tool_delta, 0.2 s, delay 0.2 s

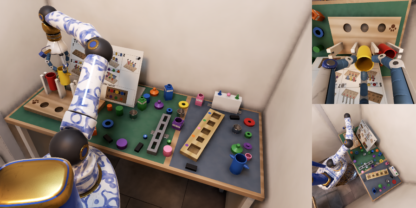R -422 614 944, 0 100 0, -64 0 77, 41, tips 0 -28 145, 25 14 146, -25 14 145. Base. Camera 838, 3 66 75, 100 -5 0

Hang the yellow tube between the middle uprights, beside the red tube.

R500502532499500499485t500523490i468483482m531484482 B500500500
